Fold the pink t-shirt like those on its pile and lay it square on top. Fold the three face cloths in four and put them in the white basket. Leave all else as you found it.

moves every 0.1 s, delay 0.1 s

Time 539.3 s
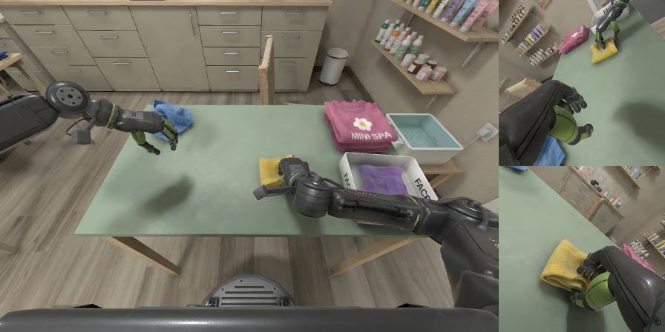C551 R523624331499597526499474597033t515522625i522571626m504571625r487572622l473573610e600591280 L435601344513599505407514466031t515476624i521430625m504430625r488429622l473428609e370553270 E500552

hold
R501493498500498500500i499499500m500501500l500501500
R500485496499496500500t500499500i499500500m501502500r500501500l500502500
R500476495498494500500i499501500
R501471495497492499500t500498500i500503500m501502500r500502500l500502500
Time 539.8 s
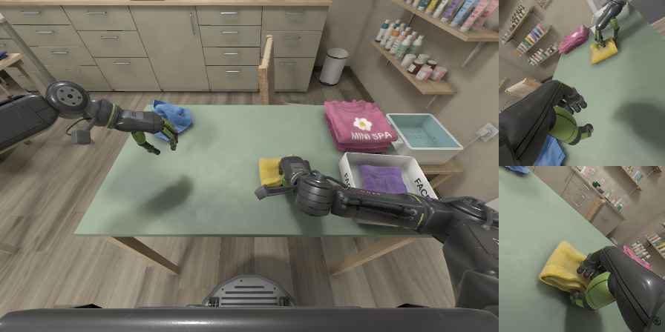C551 R523621330499597525496475597033t515522625i521571626m503571625r487572622l472574610e601589280 L435601344513599505407514466031t515476624i521430625m504430625r488429622l473428609e370553270 E500552

R500475497495489498500i500502500m500501500
R498483499494486498500t500498500i500502500m500501500r500502500l500502500e509479504
R497490501494485498500e508481503
R496492503494485498500i500501500m500501500
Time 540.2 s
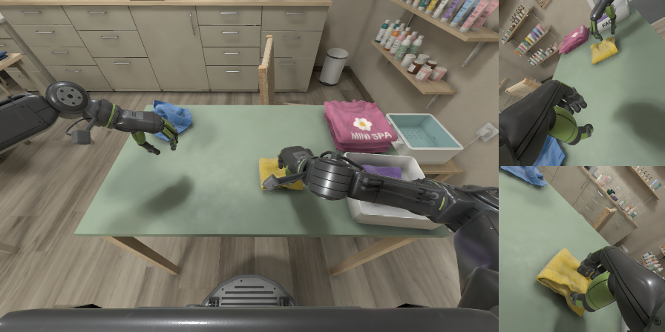C551 R522611329498598518480482596037t515520625i521573626m504573625r487574622l472576610e604582282 L435601344513599505407514466031t515476624i521430625m504430625r488429622l473428609e370553270 E500552

R495494505494485497500m500501500
R493495506494484497500t500499500i500501500m500501500r500501500l500501500
R492496507494484497500m500501500
R492496508495485497500t500499500i500501500m500501500r500501500
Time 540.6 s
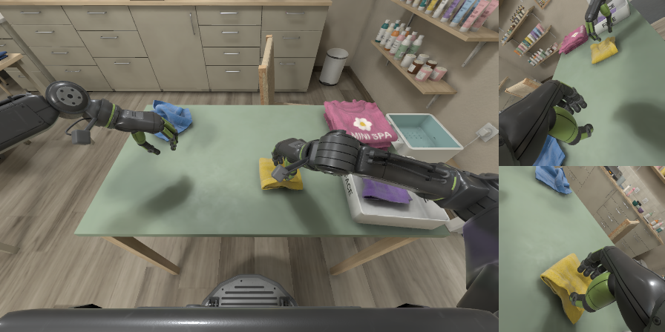C551 R520609330499600510460490591039t515520625i521574626m504574625r487575622l472577610e605576284 L435601344513599505407514466031t515476624i521430625m504430625r488429622l473428609e370553270 E500552

R492496508495485497500t500499500m500501500
R492497507494485497500t500498500i500501500m500501500r500501500l500501500
R493498507494485497500m500501500
R493498506494484497500i500501500m500501500r500501500
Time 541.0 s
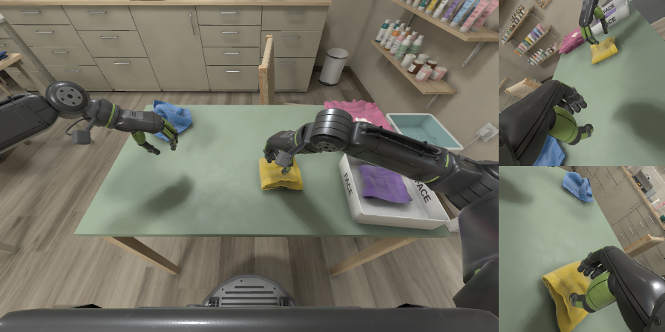C551 R517608333502600501440501580041t515519625i521575626m504575625r487575622l472577610e602572289 L435601344513599505407514466031t515476624i521430625m504430625r488429622l473428609e370553270 E500552

R494498505495484497500
R494499505497484496500
R495500505498484495500
R495499504498485494500r500501500l500501500
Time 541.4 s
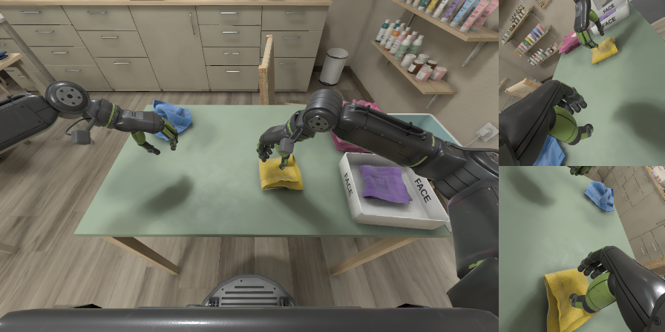C551 R513608336509599494421511560043t515517625i521576626m504576625r487576622l472578610e597570294 L435601344513599505407514466031t515476624i521430625m504430625r488429622l473428609e370553270 E500552

R495499504498485494500
R495500504498484495500e485492511
R496500504498484495500
R496500503498484494500i500501500m500501500
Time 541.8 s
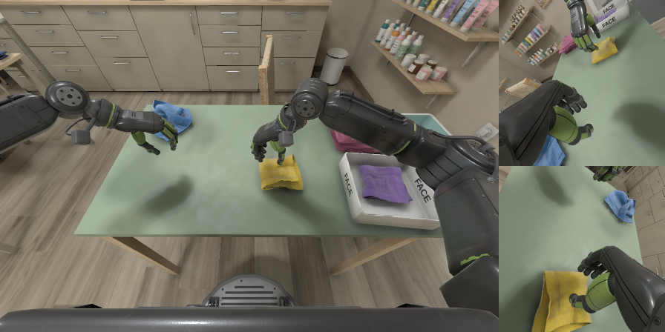C551 R511608339519598494410520539043t515517625i521576626m504576625r487577622l472579610e591568299 L435601344513599505407514466031t515476624i521430625m504430625r488429622l473428609e370553270 E500552

R496501503498484494500
R496501503498485495500
R497501503499487496500
R498501502499489496500
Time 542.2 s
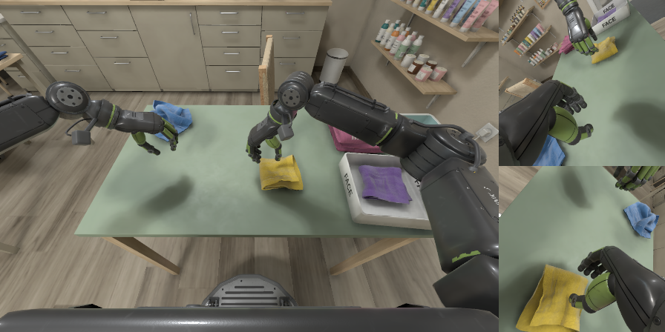C551 R510609340529596496406529516044t515517625i521577626m504577625r487577622l472579610e583566303 L435601344513599505407514466031t515476624i521430625m504430625r488429622l473428609e370553270 E500552

R499501501499492497500
R499500500499495498500
hold
R501499499500499500500
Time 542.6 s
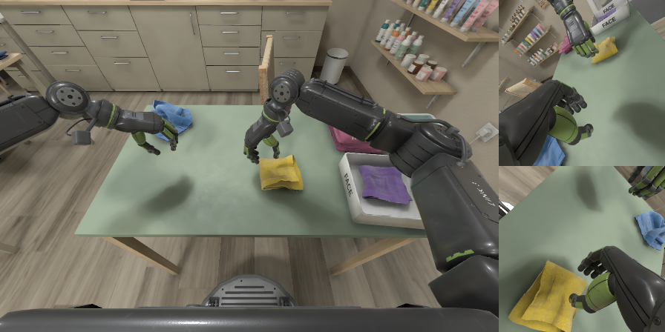C551 R509609341534594499406534503044t515517625i521577626m504577626r487577622l472579610e579565305 L435601344513599505407514466031t515476624i521430625m504430625r488429622l473428609e370553270 E500552

hold
hold
R501508497500499500500
R501517496500498500500
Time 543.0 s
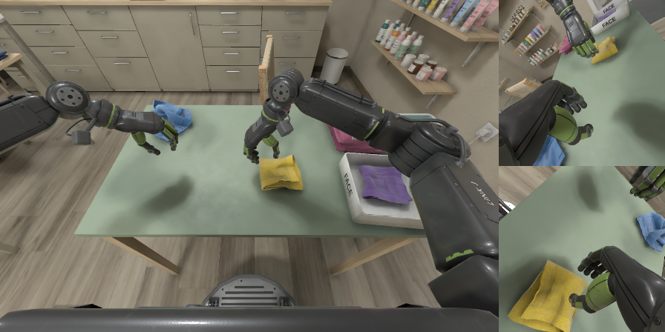C551 R509609342534594499406534502044t515517625i521577626m504577626r487577622l472579610e579565305 L435601344513599505407514466031t515476624i521430625m504430625r488429622l473428609e370553270 E500552

R501521495501497500500
R501520495501497500500
R501520494500497500500
R500518495500497500500
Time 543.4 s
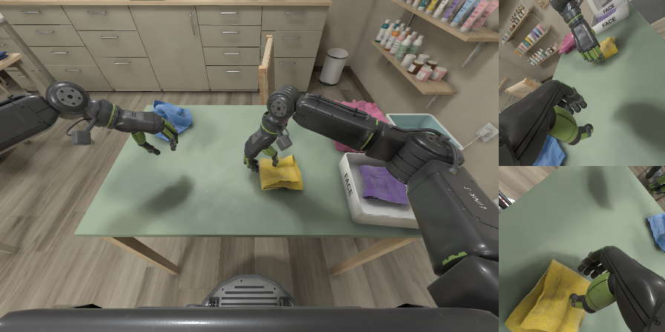C551 R509619340534594501406534498044t515517625i521577626m504577626r487577622l472579610e579570304 L435601344513599505407514466031t515476624i521430625m504430625r488429622l473428609e370553270 E500552

R501511496
hold
R501499499
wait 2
R501500499
R501501499
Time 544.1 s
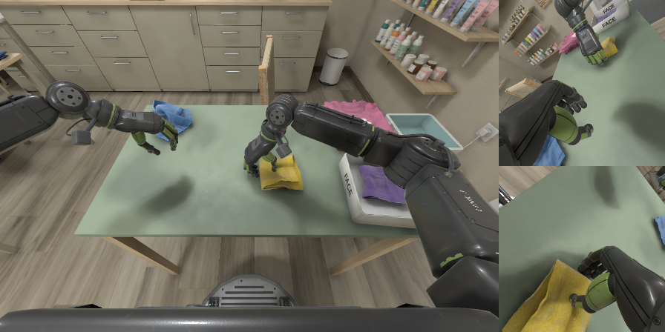C551 R509623339534594502406534496044t515517625i521577626m504577626r487577622l472579610e579572303 L435601344513599505407514466031t515476624i521430625m504430625r488429622l473428609e370553270 E500552

R502501499
R502501500
hold
hold
R502501499t500502500i500499500m500499500r500495500l500496500
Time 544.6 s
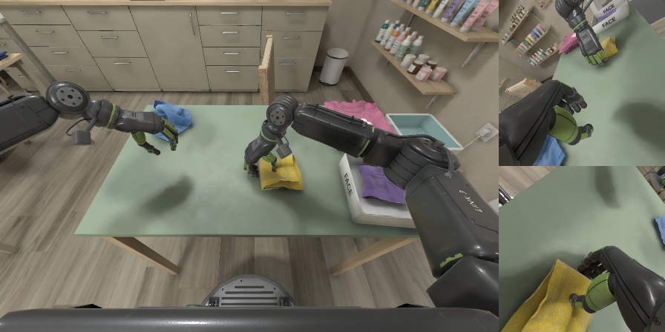C551 R509624339534594502406534496044t515517625i521577625m504577626r487577622l472579610e579573303 L435601344513599505407514466031t515476624i521430625m504430625r488429622l473428609e371553270 E500552

Rt501506499i500497499m500498499r500494500l500494500
R503501499t501512498i500494499m500497499
R504500499t502519496i500490499m500494499r500497500l500497500
R503499499t502526492i499486497m500492498r500498500l500498500
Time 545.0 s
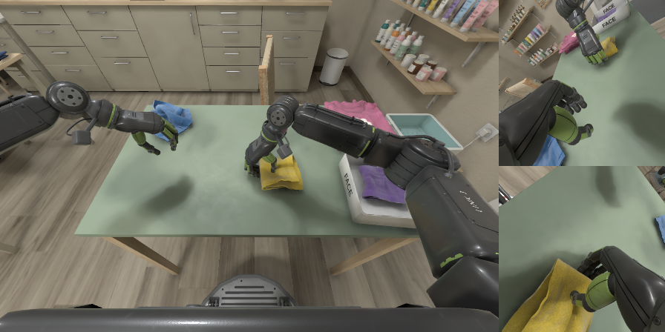C551 R509624339534594501406534496033t515525623i521572625m504575625r487572622l472574610e580573303 L435601344513599505407514466031t515476624i521430625m504430625r488429622l473428609e371553270 E500552

R503499499t502522493i499487498m500492499r500497500l500497500
R503500499t501516495i500490498m500493499r500495500l500495500
R503501499i500492498m500494499r500495500l500495500
R503501500t501512496i500490497m500494499r500494500l500494500
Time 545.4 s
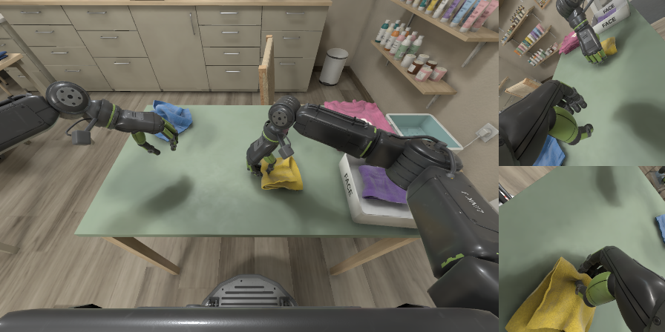C551 R510624339534594502406534496007t517542620i521563624m504566623r487568622l472569610e580573303 L435601344513599505407514466031t515476624i521430625m504430625r488429622l473428609e370553270 E500552

R503501500t501512495i500489497m500494499r500495500
R503501499t501513495l501496500
R504501499i500489497r500497500
Rt501514494i499488497m500495499l500498500
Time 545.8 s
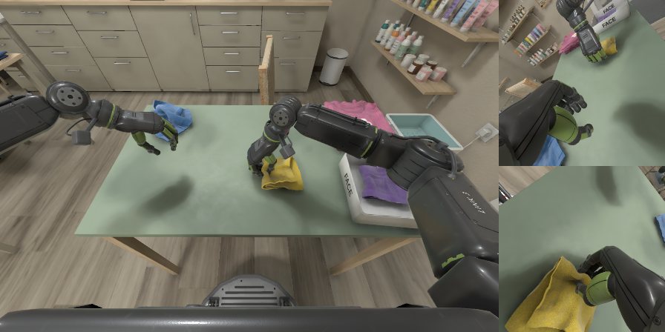C551 R511624339534594502406534496005t517542620i521562624m504563624r487562622l472564610e581573302 L435601344513599505407514466031t515476624i521430625m504430625r488429622l473428609e371553270 E500552

R503501499r500498500l500498500
R503501499t501515494i499487497m500495499r500498500
R503501499i500487496m500495498l500498500
R503501499t502517493m500494498r500498500
